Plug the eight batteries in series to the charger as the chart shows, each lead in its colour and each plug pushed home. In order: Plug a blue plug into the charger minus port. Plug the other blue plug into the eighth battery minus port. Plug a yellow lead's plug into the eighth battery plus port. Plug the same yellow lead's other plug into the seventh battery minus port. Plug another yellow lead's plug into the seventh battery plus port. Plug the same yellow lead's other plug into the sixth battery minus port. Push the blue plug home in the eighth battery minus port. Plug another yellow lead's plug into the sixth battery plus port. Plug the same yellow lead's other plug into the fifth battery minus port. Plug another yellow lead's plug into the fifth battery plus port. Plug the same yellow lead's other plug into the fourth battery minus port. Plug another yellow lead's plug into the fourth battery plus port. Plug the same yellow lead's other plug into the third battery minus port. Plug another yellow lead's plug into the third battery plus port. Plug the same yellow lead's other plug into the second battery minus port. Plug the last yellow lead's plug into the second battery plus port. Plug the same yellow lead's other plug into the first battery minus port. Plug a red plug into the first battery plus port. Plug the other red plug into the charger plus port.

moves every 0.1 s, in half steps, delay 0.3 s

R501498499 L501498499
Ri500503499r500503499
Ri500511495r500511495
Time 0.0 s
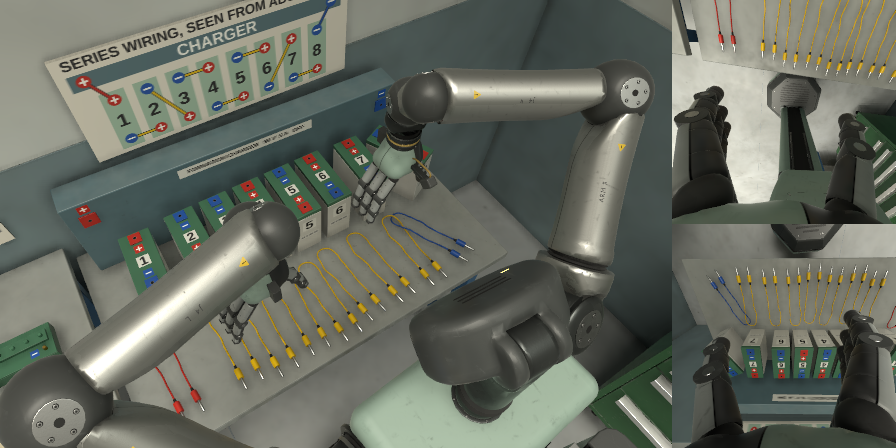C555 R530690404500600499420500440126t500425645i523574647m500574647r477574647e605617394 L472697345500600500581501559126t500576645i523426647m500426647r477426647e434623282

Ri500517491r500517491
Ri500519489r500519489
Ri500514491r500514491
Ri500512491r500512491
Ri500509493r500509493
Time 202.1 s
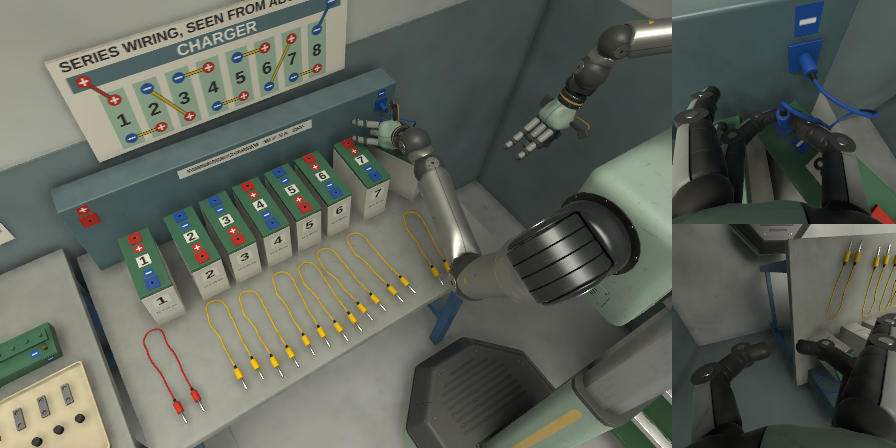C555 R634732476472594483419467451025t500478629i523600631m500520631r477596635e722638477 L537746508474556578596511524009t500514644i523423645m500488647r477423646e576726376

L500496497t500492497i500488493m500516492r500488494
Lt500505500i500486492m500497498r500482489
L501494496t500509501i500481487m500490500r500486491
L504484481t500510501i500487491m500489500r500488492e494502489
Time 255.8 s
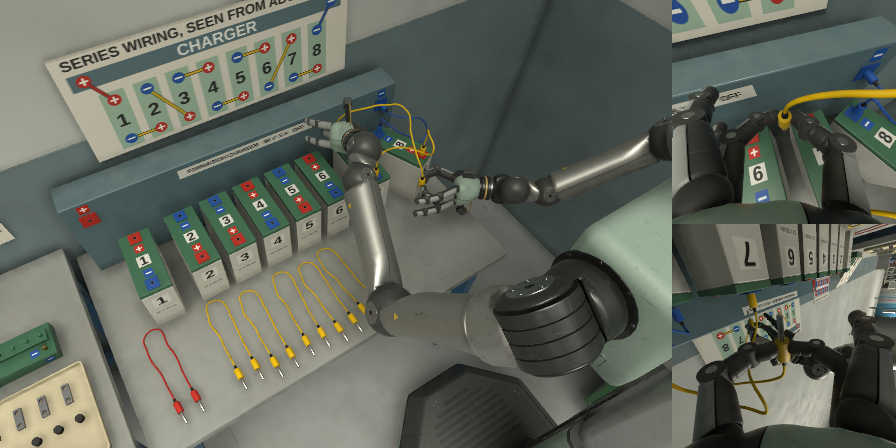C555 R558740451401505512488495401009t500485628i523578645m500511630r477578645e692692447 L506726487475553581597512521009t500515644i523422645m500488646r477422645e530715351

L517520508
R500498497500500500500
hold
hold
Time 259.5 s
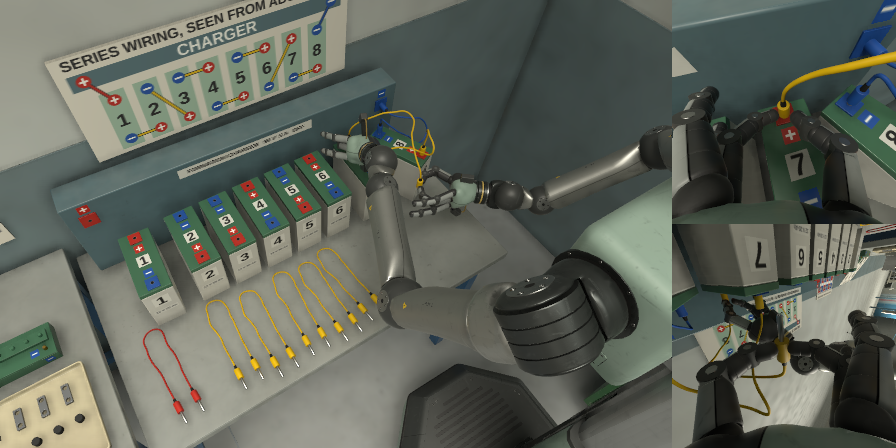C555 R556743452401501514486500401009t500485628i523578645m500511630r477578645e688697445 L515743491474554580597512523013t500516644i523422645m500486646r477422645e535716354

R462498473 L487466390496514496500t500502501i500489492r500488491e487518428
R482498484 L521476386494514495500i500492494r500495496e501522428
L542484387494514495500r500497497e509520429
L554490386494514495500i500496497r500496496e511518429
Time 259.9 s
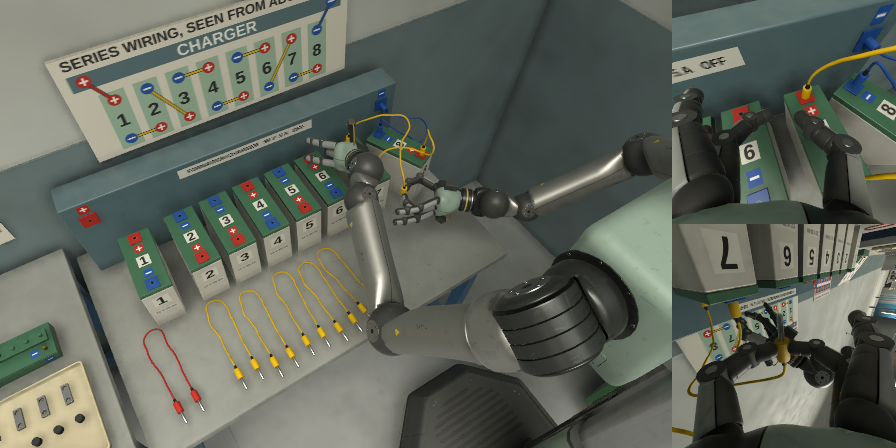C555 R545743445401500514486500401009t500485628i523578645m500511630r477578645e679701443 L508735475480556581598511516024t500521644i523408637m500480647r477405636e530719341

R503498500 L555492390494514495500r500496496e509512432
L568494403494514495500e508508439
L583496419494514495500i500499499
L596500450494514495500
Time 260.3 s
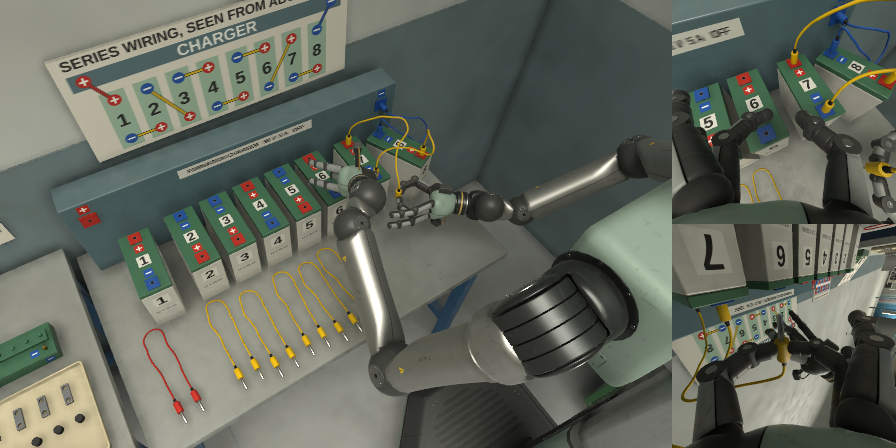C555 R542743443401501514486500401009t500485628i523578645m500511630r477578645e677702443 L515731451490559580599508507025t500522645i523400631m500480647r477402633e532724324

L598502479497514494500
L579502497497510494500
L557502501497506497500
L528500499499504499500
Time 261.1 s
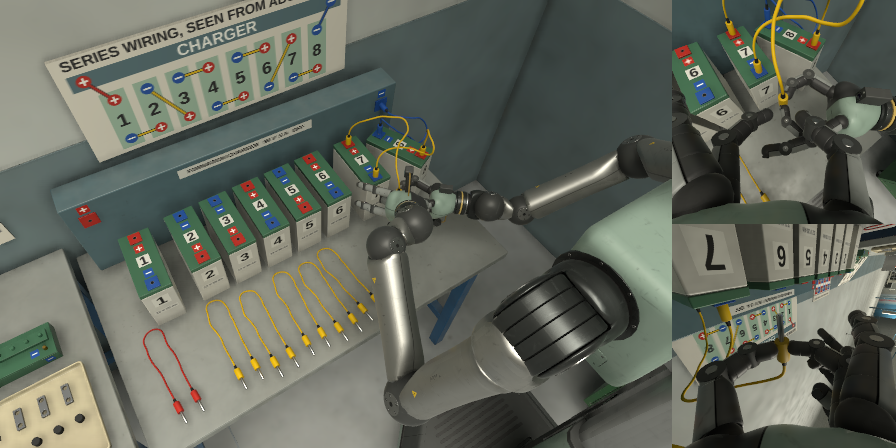C555 R543743444401501514486500401009t500485628i523578645m500511630r477578645e677702443 L544731433505563578600503492025t500522645i523398629m500480647r477398629e538727314

hold
hold
R503498500
hold
hold
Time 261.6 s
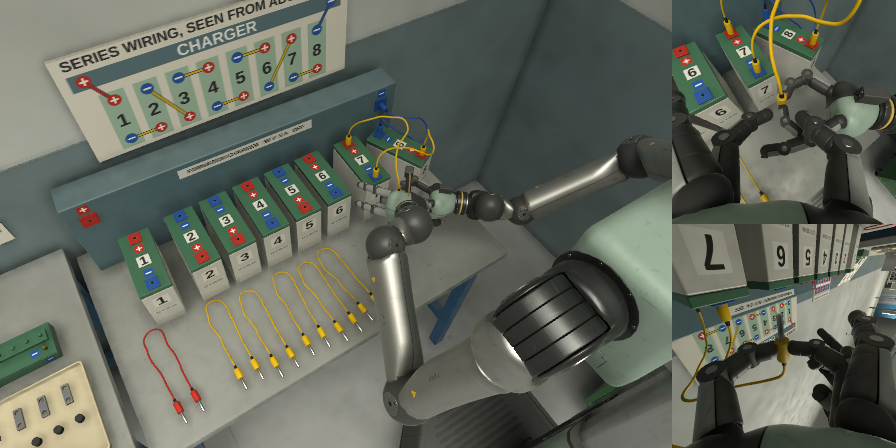C555 R542743444401501514486500401009t500485628i523578645m500511630r477578645e677702443 L544731433505563578600502491025t500522645i523398629m500480647r477398629e538727314

hold
L498508511499500499500
L497516524496500496500
L497516527494500495500
L498514523496500496500
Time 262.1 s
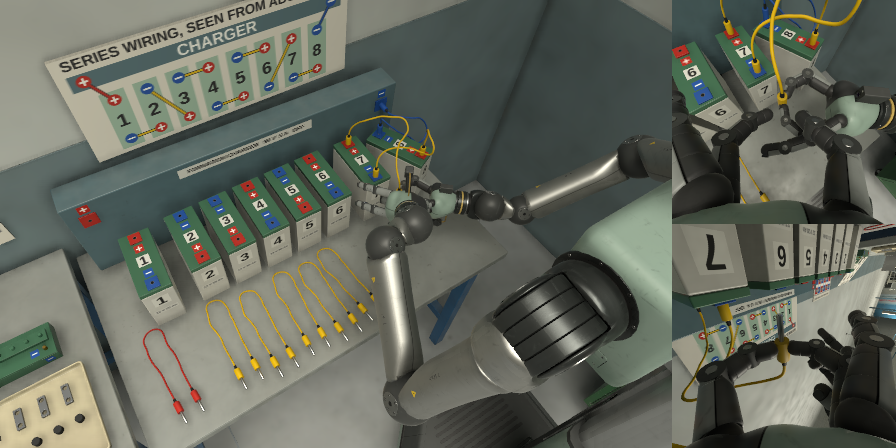C555 R543743444401501514486500401009t500485628i523578645m500511630r477578645e677702443 L544730433505563578600502491025t500522645i523398629m500480647r477398629e538727314

L499508513
hold
hold
hold
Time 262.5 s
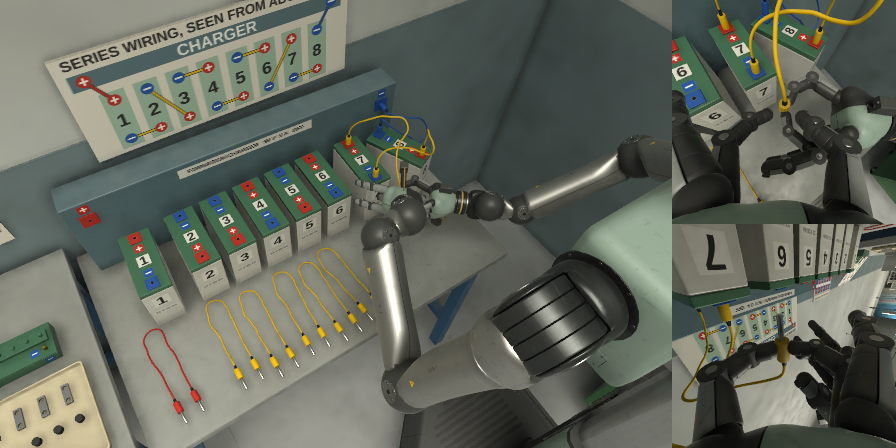C555 R543743444401501514486500401009t500485628i523578645m500511630r477578645e677702443 L543734439508565575600499491025t500522645i523398629m500480647r477398629e537727320

L502502504501500501500
L502508513504500501500
L502514518504500501500
L503516517
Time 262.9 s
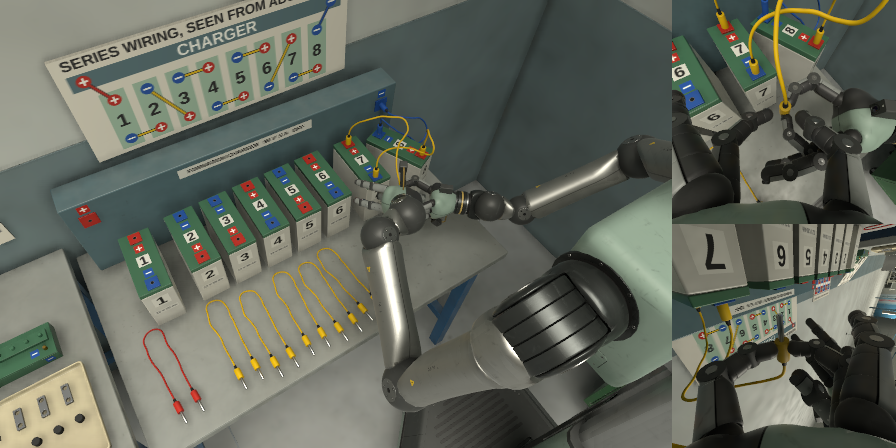C555 R543743444401501514486500401009t500485628i523578645m500511630r477578645e677702443 L543735439508565575600499491025t500522645i523398629m500480647r477398629e538727320

L502508510
L500502503
hold
Lt500498500m500502500
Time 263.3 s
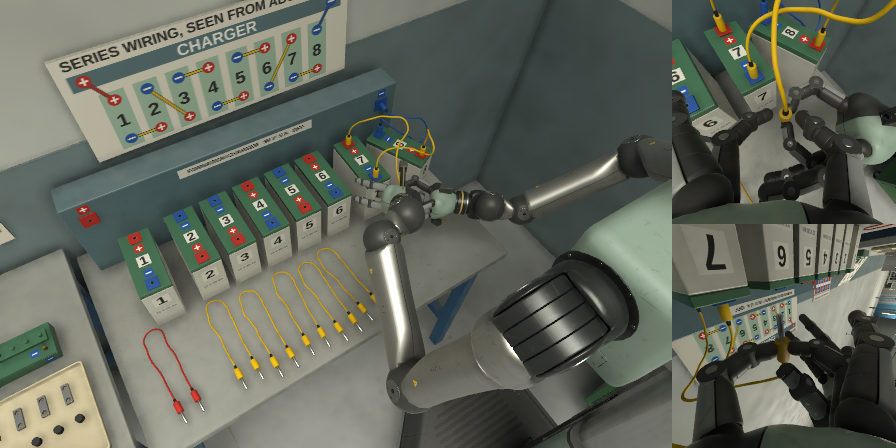C555 R543743444401501514486500401009t500485628i523578645m500511630r477578645e677702443 L544738443507564576600500491025t500522645i523398629m500480647r477398629e540728320

Lt500495500m500505500
Lt500494500
Lt500495500m500505500
Lt500494500m500505500
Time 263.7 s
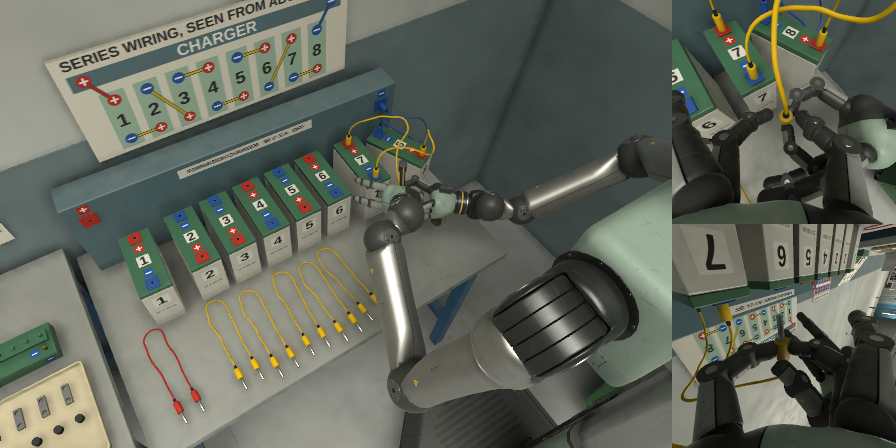C555 R543743444401501514486500401009t500485628i523578645m500511630r477578645e677702443 L544738443507564577600500491022t500521645i523398629m500481647r477398629e540728320

Lt500500499m500505500
Lm500505500
Lt500494498m500506498
Lt500485494i500504503m500518491r500503503
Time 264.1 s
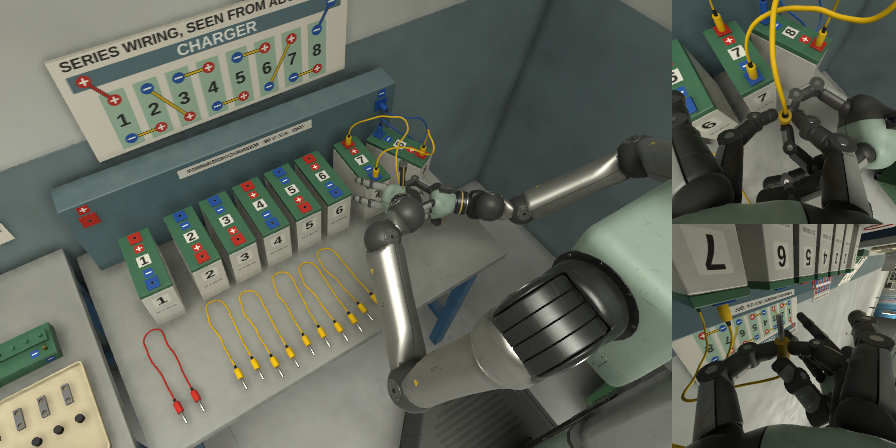C555 R543743444401501514486500401009t500485628i523578645m500511630r477578645e677702443 L544738443507564577600500491014t500517646i523398629m500486647r477398629e540728320

Lt500476490i500506505m500528483r500506505
Lt500475488i500506505m500532480
Li500506505m500531481r500506505
Lt500477489i500506505r500506505
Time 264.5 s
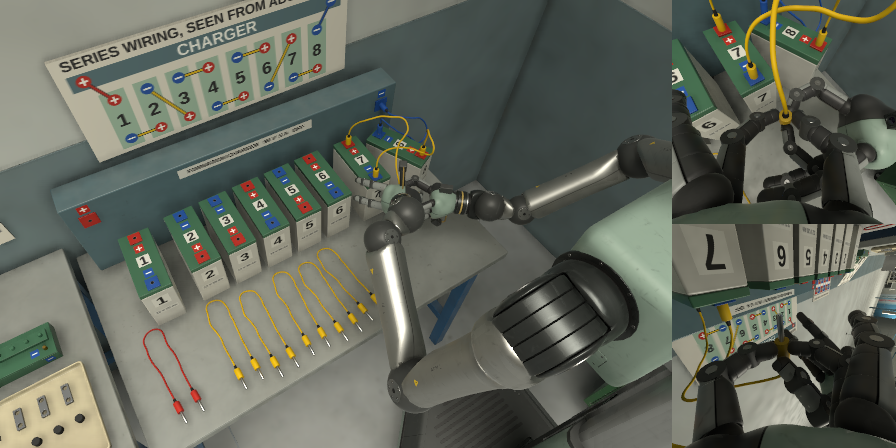C555 R543743444401501514486500401009t500485628i523578645m500511630r477578645e677702443 L544738443507564577600500491011t500517645i523399630m500488646r477399630e540728320

Li500507505r500507505
Li500507504r500507505
Li500507504r500507504
Li500507504r500507504
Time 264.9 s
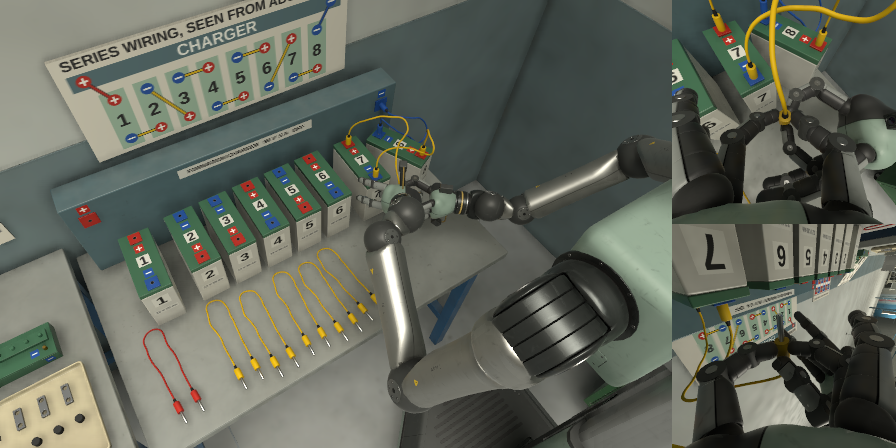C555 R543743444401501514486500401009t500485629i523578645m500511630r477578645e677702443 L544738443507564577600500491009t500515645i523407637m500489646r477407637e540728320

Li500507504r500506504
Li500507504r500506503
Rt500506497m500489493 Li500507503
Rt500502499m500496498
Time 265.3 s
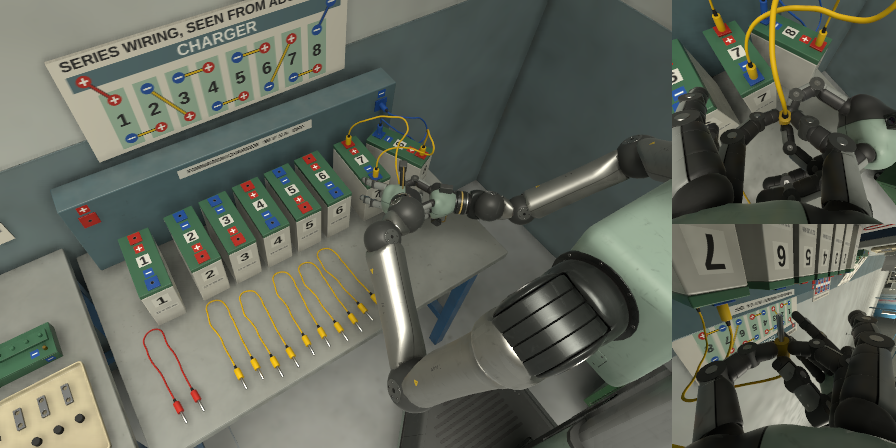C555 R543743444401501514486500401009t500485629i523578645m500511630r477578645e677702443 L544738443507564577600500491009t500515645i523414641m500489646r477414641e540728320

Rt500499500m500500501 Lr500503501
Rm500501500
Rt500499500
Rt500499500m500501499
Rt500496499m500503499
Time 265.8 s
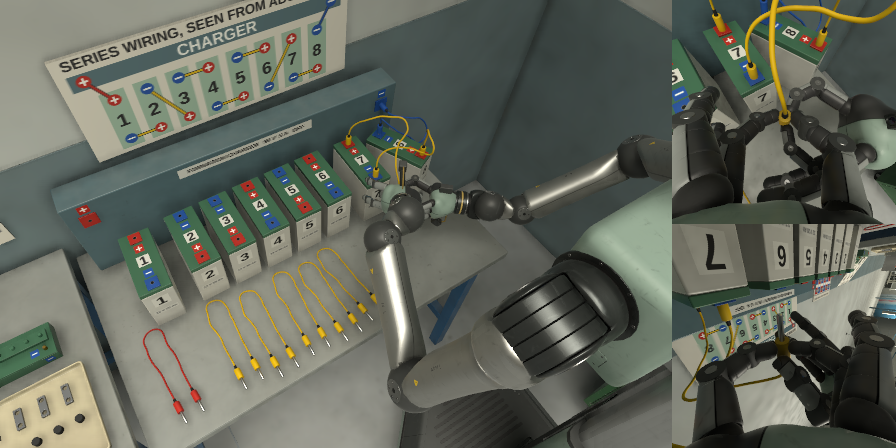C555 R543743444401501514486500401011t500484629i523578645m500512631r477578645e677702443 L544738443507564577600500491009t500515645i523423645m500488646r477420644e540728320

Rt500493500i500508496m500508499r500508496
Rt500493500i500514492m500509500r500516491
Rt500496500i500519488m500506500r500517490
Rr500515490
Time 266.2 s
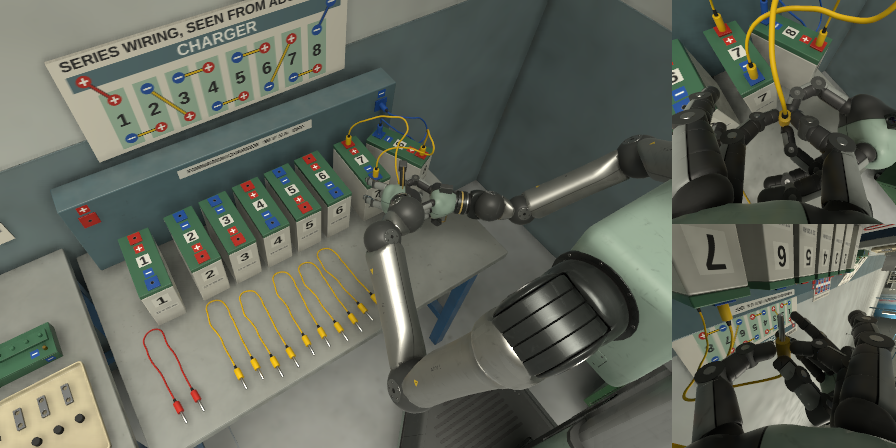C555 R543743444401501514486500401015t500482628i523578645m500514630r477578645e677702443 L544738443507564577600500491009t500515645i523423645m500488646r477421645e540728320

Ri500511492r500511492
Rt500500501i500508494
Rr500504496
hold
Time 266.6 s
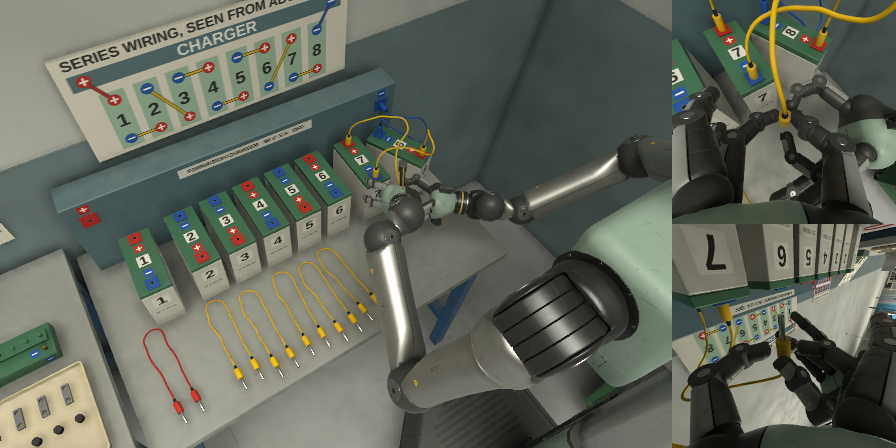C555 R543743444401501514486500401027t500477628i523596634m500521630r477596634e677702443 L544738443507564577600500491009t500515645i523423645m500488646r477421645e540728320

Rr500501499
R506498497r500504496
R522498493r500504496
R542500493r500504496
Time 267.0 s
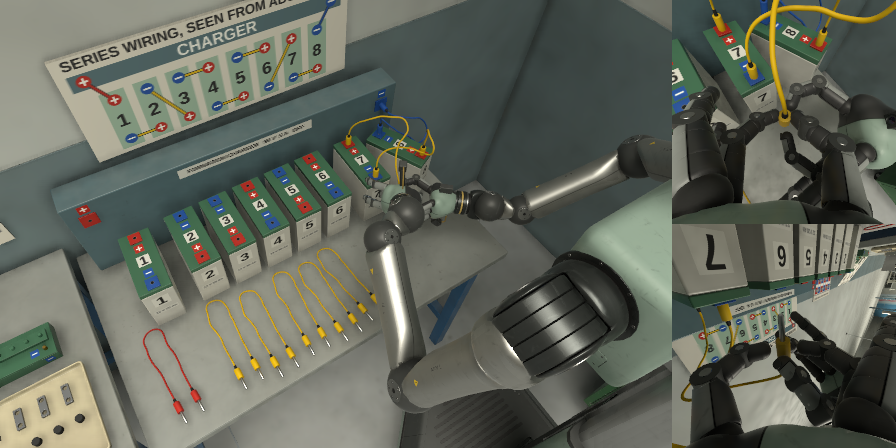C555 R543743444401501514486500401027t500477629i523602629m500521630r477599632e677702443 L544738443507564577600500491009t500515645i523423645m500488646r477421645e540728320

R562498492r500502498
R570496492499500499500t500501500m500499501r500503497e554480506 L503494497
R568494497487498491500t500502499m500497499r500502498e559460516 L500482489
R565490503475496480500t500501500m500499500r500503497 L495468479501502501500
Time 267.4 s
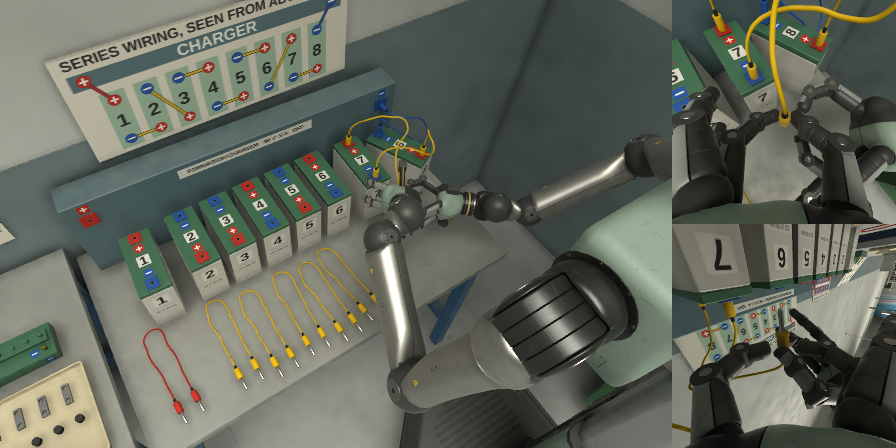C555 R549743443401501514486500401027t500477629i523602629m500521630r477600632e681701443 L544738443507564577600500491009t500515645i523423645m500488646r477421645e540728320

R565488506468496470500r500504496 L479462467502504504500
R568486506466496466500r500504496 L462462465502506507500
R568484509465498465500 L445468501500506508500
R568486509465500465500 L434478545500506506500
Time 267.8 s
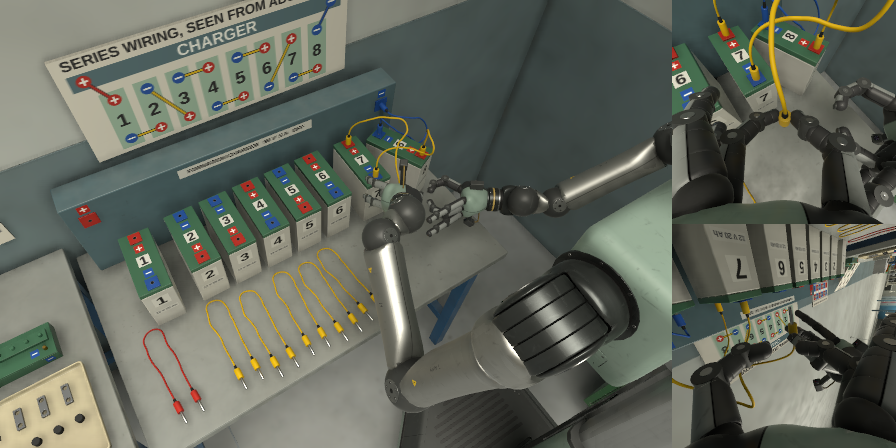C555 R563742443402513512487489401024t500478629i523602629m500520630r477599633e695693446 L543734441507563577600501490009t500515645i523423645m500488646r477421645e539727320

R568488511465504465500 L429482571500506506500
R568486511466506463500r500504496 L429484571500506506500
R567486510469506463500e533436500 L433490552500504506500
R567484507469508463500e524440500 L432498532502504504500
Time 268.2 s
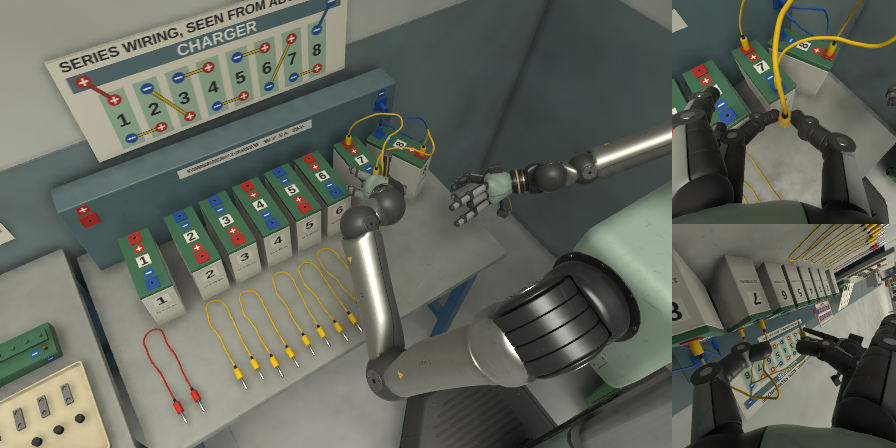C555 R578740444408540504482467407025t500478629i523602629m500520630r477598633e710676448 L530728444507563577599506486009t500515645i523423645m500488646r477421645e530723324

R567484507469512460500 L432508508503502503500
R567486507472512460500r500504496 L439516490
R565486509473514459500 L453522483
R565486509473516459500 L467520486
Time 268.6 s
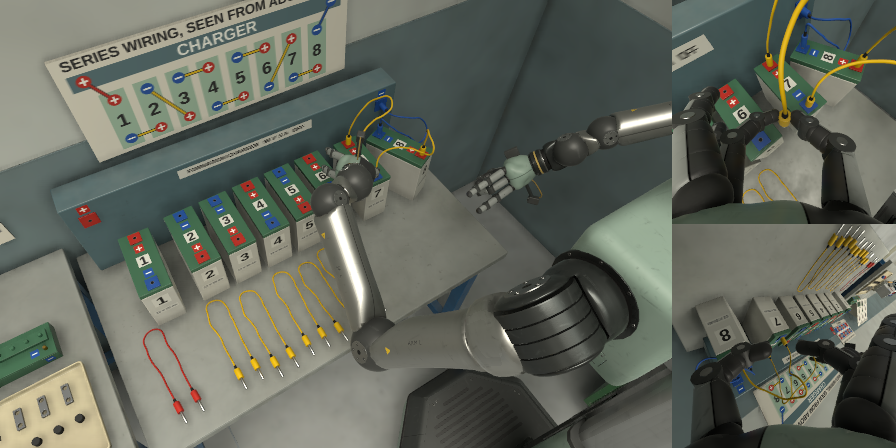C555 R593737446422563497466453419025t500478629i523602629m500520630r477598633e719663447 L515727455508563577598509482009t500515645i523423645m500488646r477421645e522716334

R565486509476518458500 L483512492
R564488510479518458500r500504496
R560488509480518460500
R554488509483518462500
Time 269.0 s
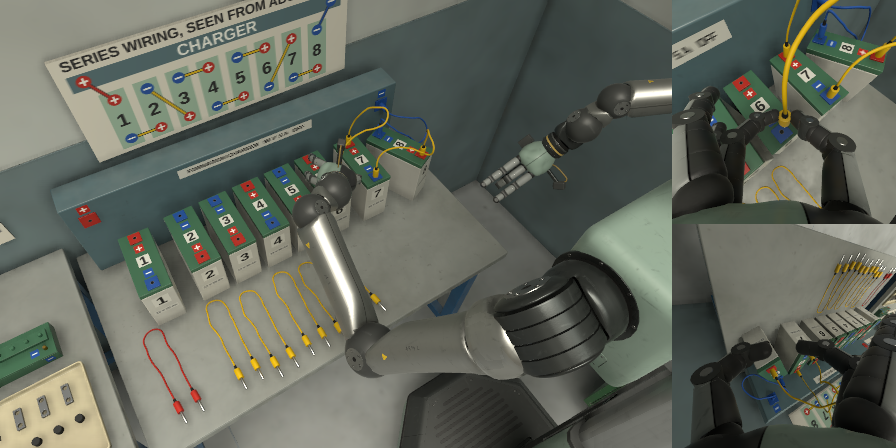C555 R608735448443581490443452434025t500478629i523602629m500520630r477598633e721655447 L506732453508563577598510482009t500515645i523423645m500488646r477421645e520715331

R541490505489514471500e474478519
R528492502492508479500r500504496
R516496501497504489500
R504498498
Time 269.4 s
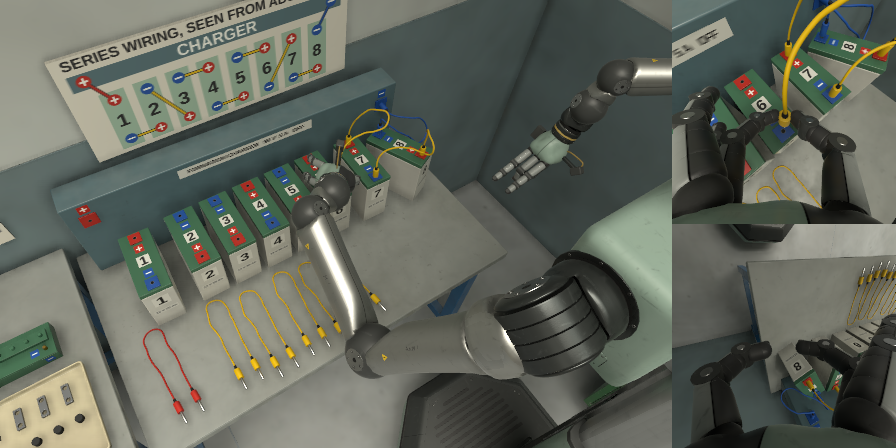C555 R621733450465592484423462448025t500478629i523602629m500520630r477597634e718650449 L506732453507563577598510482009t500515645i523423645m500488646r477421645e520715331

hold
Rr500504497
hold
hold
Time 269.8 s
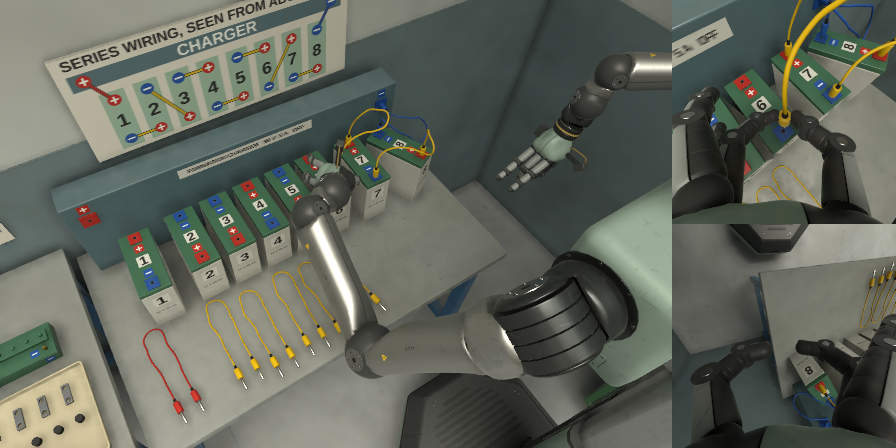C555 R624733450471594483419467451025t500478629i523602629m500520630r477597634e716648451 L506732453507563577598510482009t500515645i523423645m500488646r477421645e520716331

R499498499r500504496
R497498497 L500498497
Rr500504497
hold
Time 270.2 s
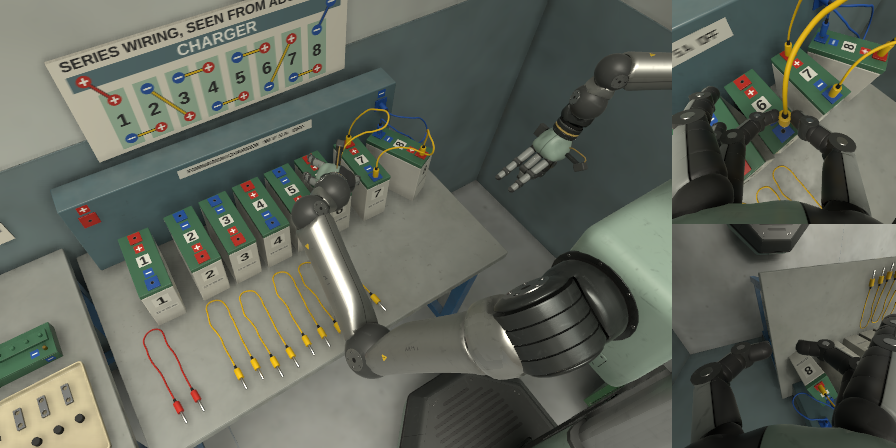C555 R624733450471594483420467451025t500478629i523602629m500520630r477600632e716648451 L506732453507563577598510482009t500515645i523423645m500488646r477421645e520716331

hold
Rr500501499 L498514493503502503500
L498528490504502504500
L497530492
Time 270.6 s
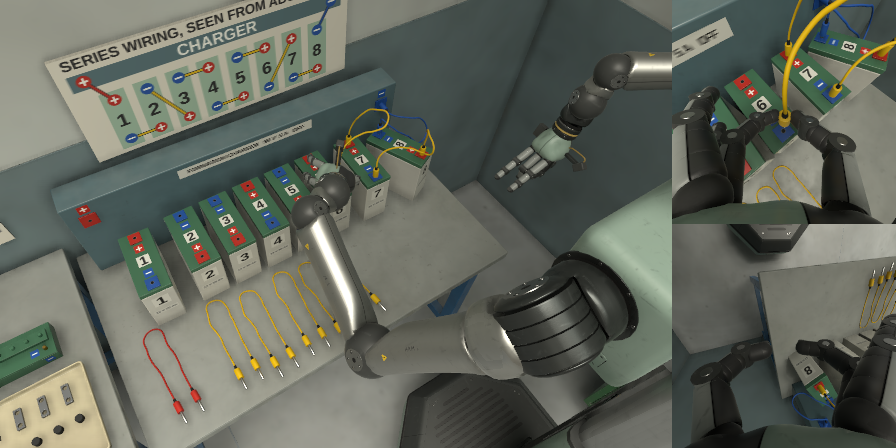C555 R624733450471594483420467451025t500478629i523602629m500520630r477602629e715648451 L506732453507563577598510482009t500515645i523423645m500488646r477421645e520716331

L498524496
L500526497
L499528499
L496532499
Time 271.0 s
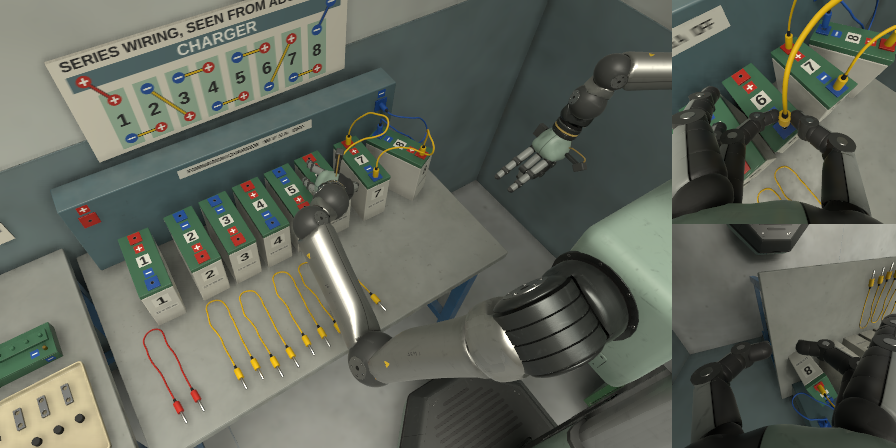C555 R624733450471594483420467451025t500478629i523602629m500520630r477602629e715648451 L505737452507562578598512482009t500515645i523423645m500488646r477421645e521717328

L494534497
L497536497m500532480r500501501
L498536496
L497530497
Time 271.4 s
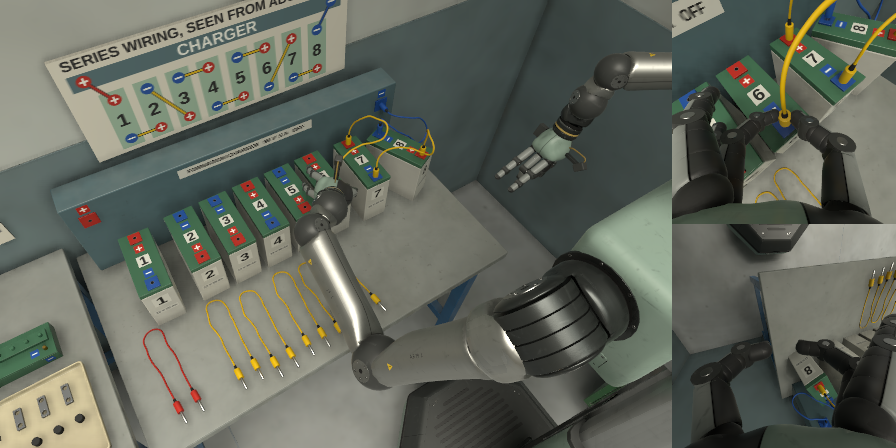C555 R624733450471594483420467451025t500478629i523602629m500520630r477602629e715648451 L505743452507561579598512482009t500515644i523423645m500488646r477421645e523719327

hold
hold
hold
R487498520503496503500
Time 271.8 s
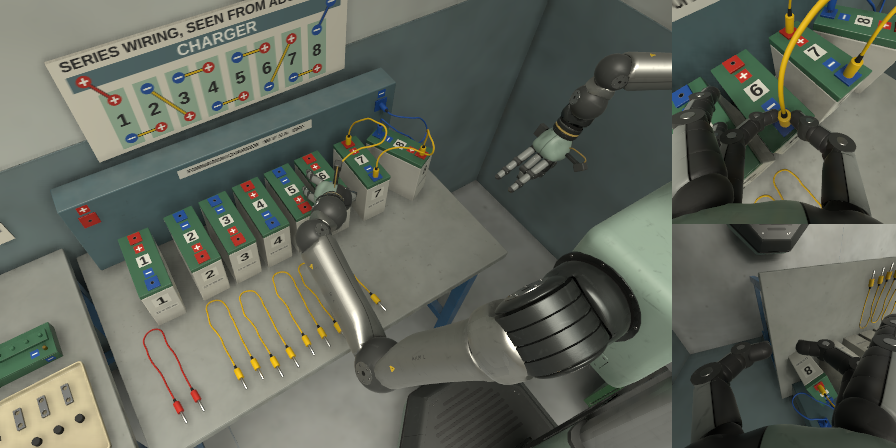C555 R624733450471594483420467451025t500478629i523602629m500520630r477602629e715648451 L504746452507561579598512482009t500515644i523423645m500488646r477422645e524719326

R473496543509490505500
R457496567514486508500
R448494583519482512500 Lt500479490
R443494591520480513500
